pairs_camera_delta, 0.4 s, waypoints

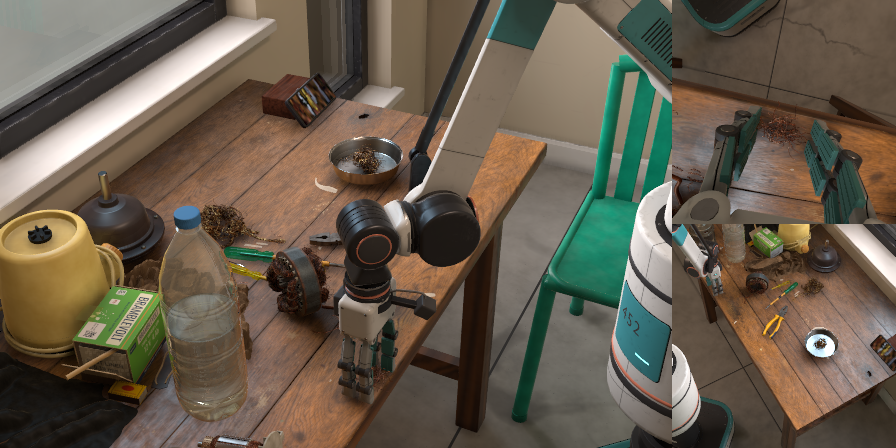R 49 220 1348, 3 82 57, -47 51 -72, 62. Camera 970, -3 -82 -57

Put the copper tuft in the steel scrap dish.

position x=+0 y=-1 z=-1 rotation rx=+0.3 ry=+0.0 rz=+0.0 grip=-57
